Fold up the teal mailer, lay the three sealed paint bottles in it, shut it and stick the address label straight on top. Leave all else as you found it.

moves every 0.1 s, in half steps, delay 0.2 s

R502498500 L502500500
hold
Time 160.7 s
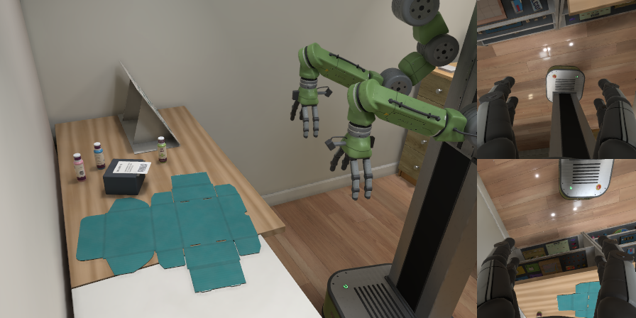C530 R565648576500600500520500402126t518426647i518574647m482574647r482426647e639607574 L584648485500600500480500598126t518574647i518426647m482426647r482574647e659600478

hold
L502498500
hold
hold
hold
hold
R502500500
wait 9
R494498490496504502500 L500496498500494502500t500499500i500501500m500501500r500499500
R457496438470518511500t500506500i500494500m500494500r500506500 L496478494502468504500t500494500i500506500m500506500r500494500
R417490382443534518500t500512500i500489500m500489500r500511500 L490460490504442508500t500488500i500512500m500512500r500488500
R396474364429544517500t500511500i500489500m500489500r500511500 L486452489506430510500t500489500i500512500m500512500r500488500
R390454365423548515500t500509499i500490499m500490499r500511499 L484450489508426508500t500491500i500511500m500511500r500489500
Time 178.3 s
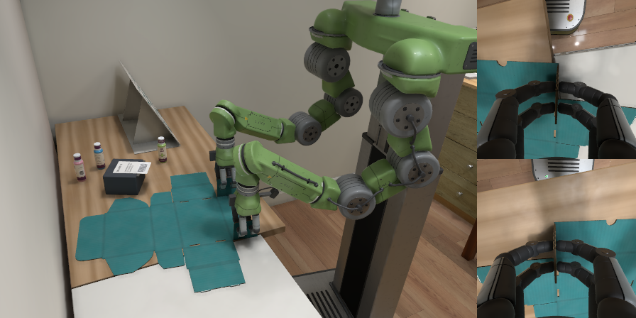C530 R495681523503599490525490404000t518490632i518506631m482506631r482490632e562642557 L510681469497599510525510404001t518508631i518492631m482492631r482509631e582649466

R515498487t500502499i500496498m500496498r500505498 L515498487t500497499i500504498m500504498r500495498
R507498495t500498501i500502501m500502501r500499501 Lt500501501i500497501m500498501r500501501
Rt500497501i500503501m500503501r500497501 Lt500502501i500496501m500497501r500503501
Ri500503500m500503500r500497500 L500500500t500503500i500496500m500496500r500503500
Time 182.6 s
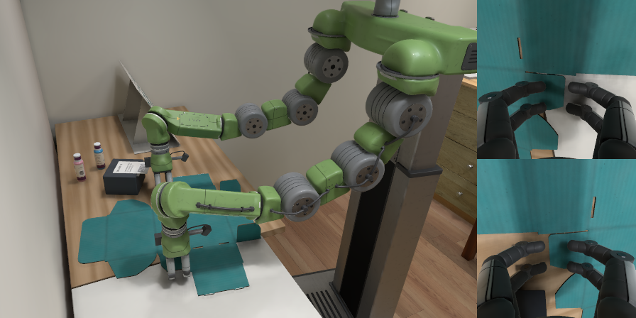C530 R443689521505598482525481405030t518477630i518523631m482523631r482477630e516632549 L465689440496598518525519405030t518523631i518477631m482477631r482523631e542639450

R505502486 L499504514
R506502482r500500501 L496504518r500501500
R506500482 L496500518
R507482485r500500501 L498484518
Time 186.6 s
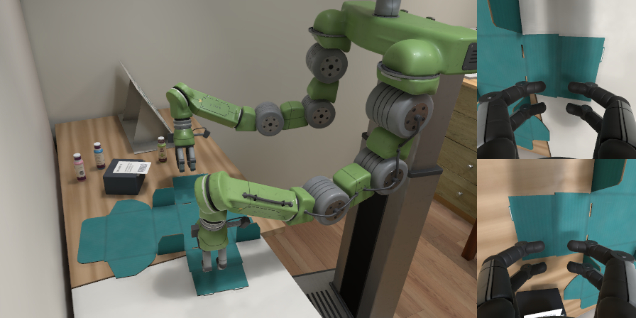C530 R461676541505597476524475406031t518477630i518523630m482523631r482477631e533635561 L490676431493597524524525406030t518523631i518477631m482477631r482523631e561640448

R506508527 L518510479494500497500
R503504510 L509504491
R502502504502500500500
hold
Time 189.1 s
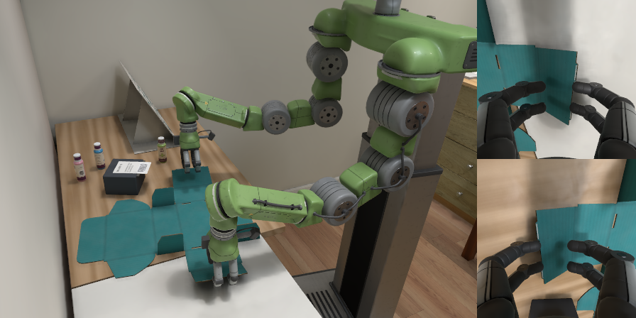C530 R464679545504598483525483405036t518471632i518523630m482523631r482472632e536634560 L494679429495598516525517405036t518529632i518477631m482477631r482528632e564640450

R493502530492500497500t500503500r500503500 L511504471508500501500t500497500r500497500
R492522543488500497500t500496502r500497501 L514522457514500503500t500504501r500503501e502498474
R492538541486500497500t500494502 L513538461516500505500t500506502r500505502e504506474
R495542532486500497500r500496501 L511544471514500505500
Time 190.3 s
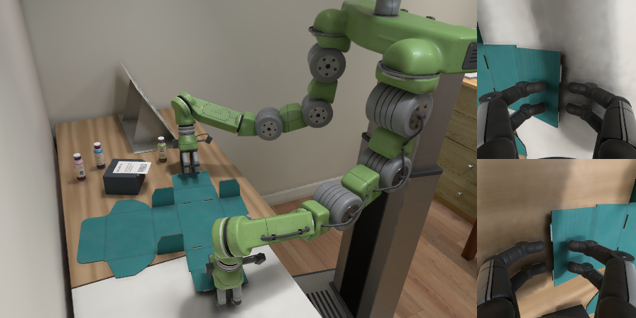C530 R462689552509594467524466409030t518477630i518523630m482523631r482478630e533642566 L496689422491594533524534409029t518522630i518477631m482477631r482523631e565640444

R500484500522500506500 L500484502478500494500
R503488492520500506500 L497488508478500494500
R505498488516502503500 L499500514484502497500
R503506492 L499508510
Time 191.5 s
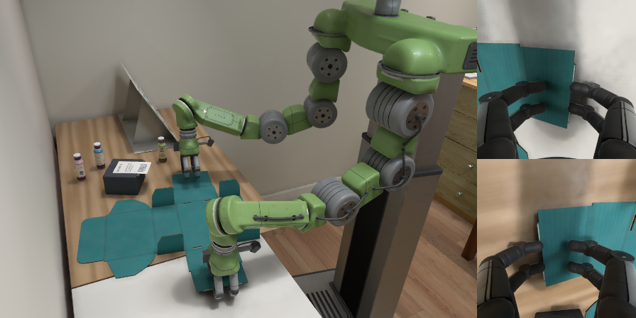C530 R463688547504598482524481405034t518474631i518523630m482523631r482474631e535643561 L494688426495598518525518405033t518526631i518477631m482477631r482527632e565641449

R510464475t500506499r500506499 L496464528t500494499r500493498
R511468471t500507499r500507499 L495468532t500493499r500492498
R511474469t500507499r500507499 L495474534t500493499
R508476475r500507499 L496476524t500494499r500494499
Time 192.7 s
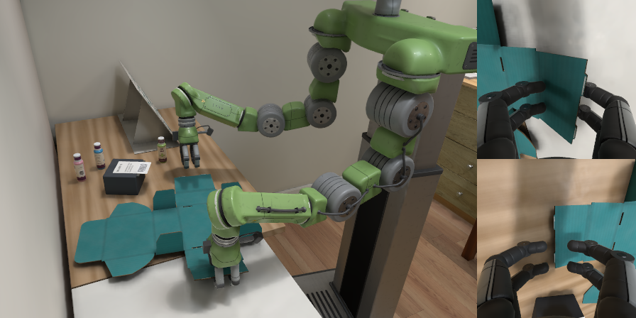C530 R462680550507596474524473407028t518479630i518523630m482523631r482480630e533637563 L495680424494597525524526407028t518522631i518477631m482477631r482521630e564636447

R504530504492502499500 L504530496508500503500
R504520500494502499500 L504520500504500502500
R502512500 L502510500502500502500
L502504500
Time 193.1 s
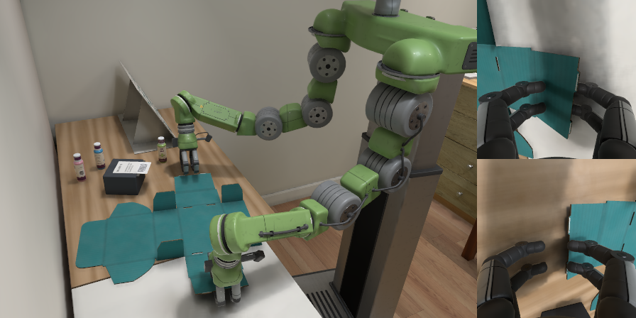C530 R462688552508594468523467409030t518477631i518523630m482523631r482478630e532642566 L496688422492594533524533409030t518523630i518477631m482477631r482523631e564640444

hold
hold
hold
R512502483506500501500 L498502502494500499500
R519506464510502503500 L494504501490502497500
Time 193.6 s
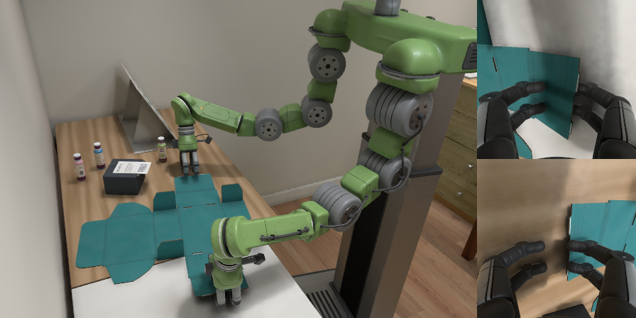C530 R462689552508594467523466409030t518477631i518523630m482523631r482478630e532643566 L496689422492594533523534409030t518523630i518477631m482477631r482523631e565641444

R520504458508504503500 L494504501490504497500
R517502461506502501500 L496502504
R513502467 L497502506498500500500
R509500469 L499500508
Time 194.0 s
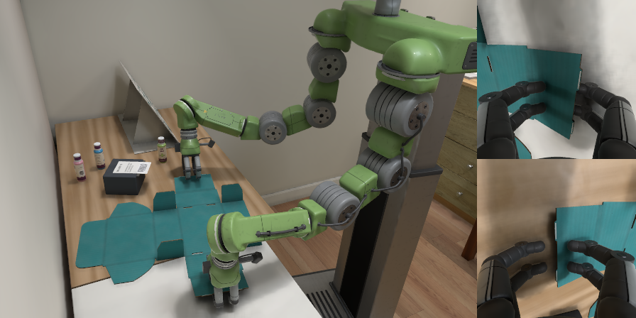C530 R464689546506596472522471407030t518477631i518523630m482523631r482478630e536645563 L494690422494596528522529407030t518523630i518477631m482477631r482523631e564641445

R509496467494500499500 L496496518506500503500t500500501
R511490463488500499500 L493490530510500503500
R512482457 L492482541508500503500
R512472455 L492472545
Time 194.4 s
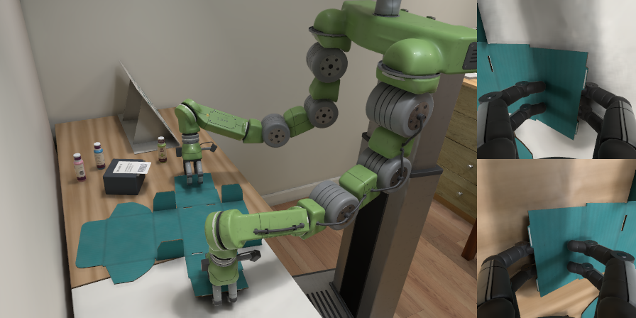C530 R466689538507596472522471407031t518477631i518523630m482523631r482477631e538646560 L493689424493596528522529407030t518523630i518477631m482477631r482523631e564641445

R511456467498500504500 L495456536502500504500
R508442479495500506500 L498442526499502508500t500500499
R508438479493500509500 L498440528499502512500r500498499
R508442477493500511500 L495442532501500512500t500499499
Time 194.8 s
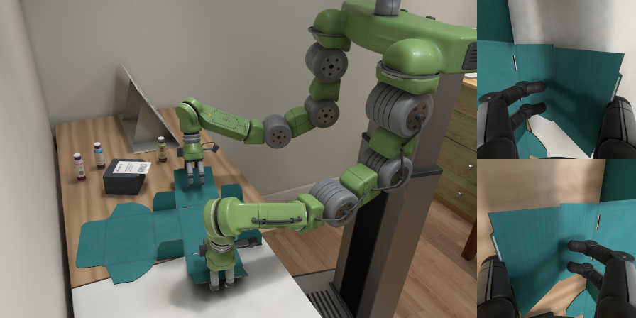C530 R468684530506595468522468408032t518476631i518523630m482523631r482476631e539645558 L491683432491595531522533408031t518524632i518477631m482477631r482524631e564640448

R508448477t500501500 L494448540t500499499
R506454476r500503499 L492454547502500502500t500499500r500497499
R506462472500498500500 L489460551r500497498
R507466468 L489466555500498500500
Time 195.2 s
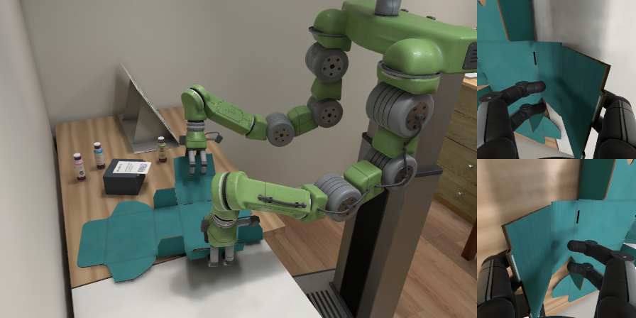C530 R470671525500594465524466409031t518477631i518523630m482523631r482475631e540643557 L490671439485594531519534408030t518523630i518477631m482477631r482524631e566638451

R509470467 L489472559
R511474465r500502499e499476488 L489474561e493500509
R511480463500498500500 L489480559
R511484463 L489484561r500500501
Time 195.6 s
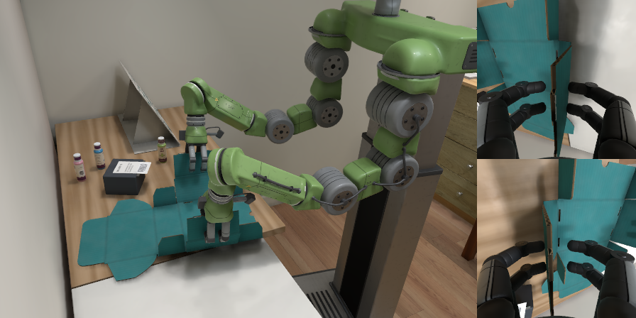C530 R471664518500594465525466409030t518477631i518523630m482523631r482477631e539639554 L487664451484594531520534408030t518523630i518477631m482477631r482523630e564636455

R512490461 L488490563r500501501e490500521
R509494465t500501499r500499500 L489494553e492500517
R503498494r500499501 L502500504
R496502526 L514500451
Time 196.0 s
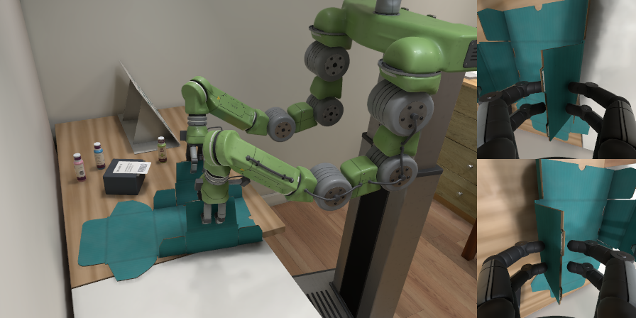C530 R473660509500594465526466409031t518477631i518523630m482523631r482478630e539636551 L484660465484594531520534408030t518523631i518477631m482477631r482522630e562636459

R492504545 L521504424
R489508551 L521508422
R487516561 L523516426500498500500
R484520571 L520520428
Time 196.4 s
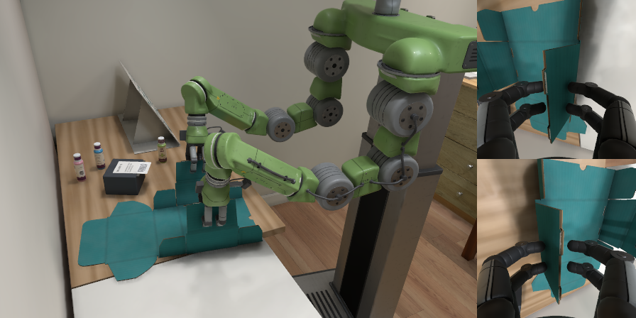C530 R472661513501594465526466410030t518477630i518523630m482523631r482477631e539636553 L486661458484594531520534408030t518523630i518477631m482477631r482523630e564635457

R483516573500500502500 L520516430
R484504569500500504500 L520504432498500504500
R489474555499500510500 L517474445497500510500
R494442540499500516500 L513442463495500516500
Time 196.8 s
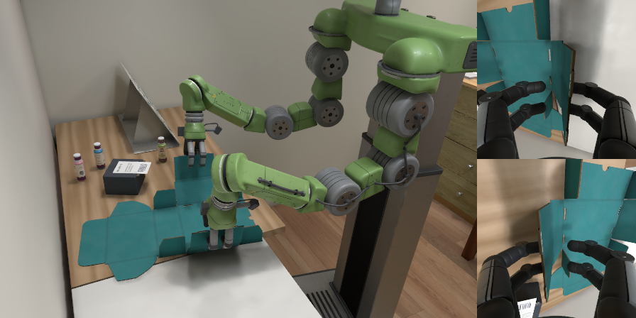C530 R468665527500593464526465410030t518477630i518523630m482523631r482477631e539637558 L490665442484593532520535408030t518523630i518477631m482477631r482523630e566635451

R501426516498500520500 L507426487490500519500
R507428495500500522500e518476498 L503430506488498519500e504496502
R505450490501500516500 L501450512491498513500
R503472494501502510500 L499472508495500508500
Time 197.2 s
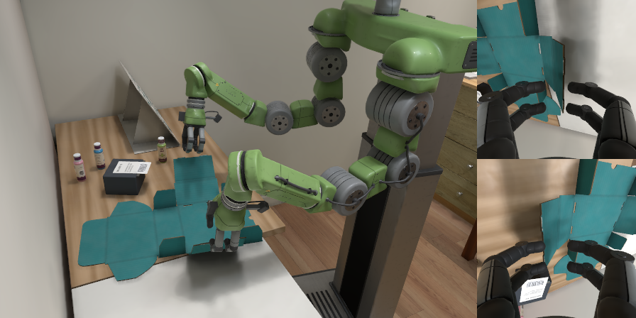C530 R466655535490592463529467410030t518477630i518523630m482523631r482477631e540634561 L492655433474592528517533407030t518523630i518477631m482477631r482523630e569632449

hold
R500496498
L502498500
hold
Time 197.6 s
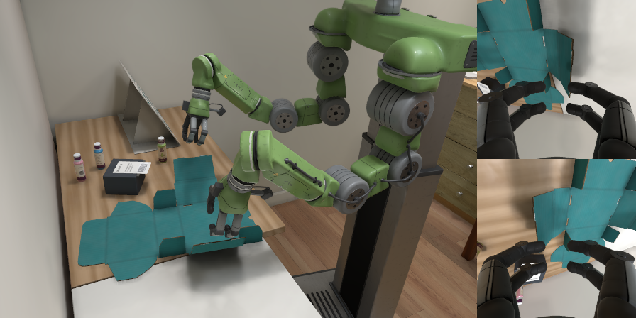C530 R466647534482591464531471410030t518477630i518523630m482523631r482477631e543632560 L492647435467591524515530406030t518523630i518477631m482477631r482523630e569633450

hold
hold
R541508488503502510500 L492504543498498496500t500505500i500495500m500495500r500505500e500496520
R583516473506504521500 L484508587497498492500
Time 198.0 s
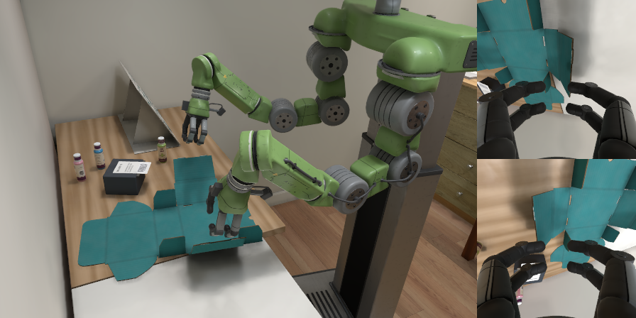C530 R466647534482591464531470410030t518477630i518523630m482523631r482477631e543631560 L492647435467591524515530406030t518523630i518477631m482477631r482523630e569632450

R599518469506504527500 L485514603495498490500m500496500
R597520468508504527500 L485520599493498489500t500502500e492496539
R588536464511508531500 L484536593489498487500
R578548461513512535500t500502500i500497500m500497500r500503499 L482550585487498485500
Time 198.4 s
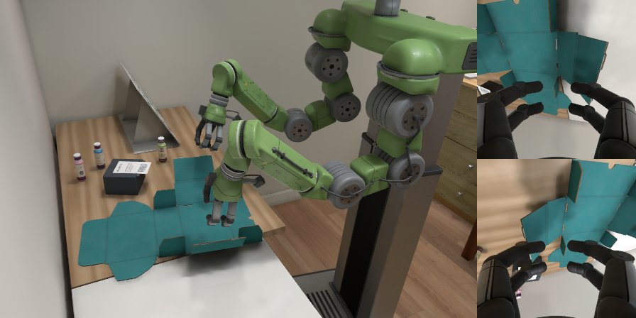C530 R480650529469589467533478408030t518477630i518523630m482523631r482477631e559642560 L489649449472594521518527405038t518527630i518473631m482472631r482527630e568632456

R563560465511514535500t500505501i500495500m500495500r500505500 L483564573489498485500
R549570470509512533500r500505500e583528578 L489576559489498483500e491514515
R532566479504508522500t500503500i500496500m500496500r500504500 L494586544489498483500
R517556487501504512500t500500499i500497499m500497499r500503499 L497592532491498483500
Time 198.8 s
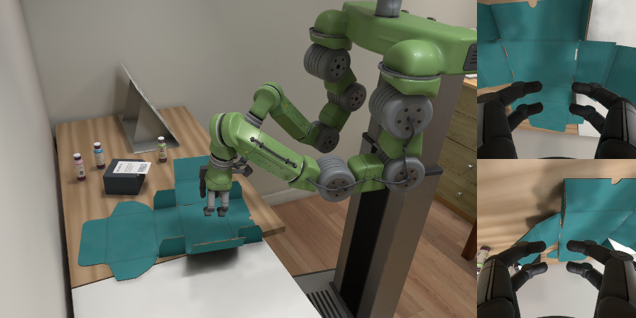C530 R496660522445581479528494404026t518479630i518521630m482521631r482479630e583655567 L485660468483598512522516404040t518528630i518472631m482472631r482528630e565634464

R505550494t500504497i500491496m500491496r500509496 L498592524493500483500
R496540496t500502500i500497500m500496500r500503500 L498582518495500488500
R498524498t500503501i500497501m500496501r500504501 L501562510497500494500
Rt500502501i500498502m500498502r500503502 L504542504
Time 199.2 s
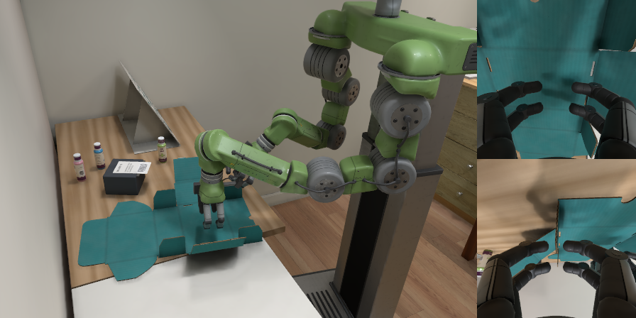C530 R500673519435574484525500403017t518483630i518516629m482516629r482484630e591657578 L484680476497600505524506403040t518528630i518472631m482472631r482528630e561638468

Rt500503501i500496501m500496501r500504501 L504528500
Rt500504500i500496500m500495500r500505500 L504522498
Rt500504500i500495500m500495500r500505500 L502524498
R496498498t500504500i500495500m500495500r500505500 L502530498
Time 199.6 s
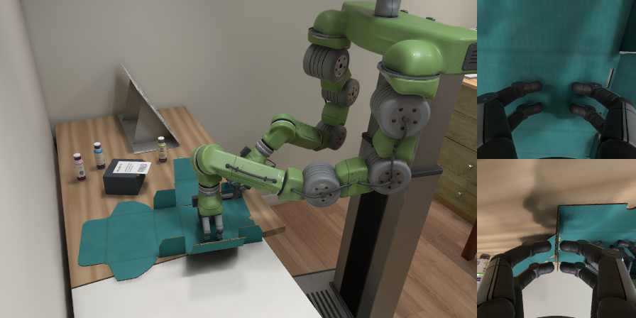C530 R499676519435574483525500403010t518486630i518512630m482512630r482489631e591658578 L484691477500600503525503403040t518528630i518472631m482472631r482527630e560642469

R485490493500500496500t500504500i500495500m500495500r500504500 L504530498t500500502r500501502
R469484489503500490500t500502500 L504530498t500500503r500501503
R459484486508500477500t500504497i500493496m500492495r500508495
R455488486512500461500t500509493i500486489m500485489r500516488 Lt500500504i500500502r500502504
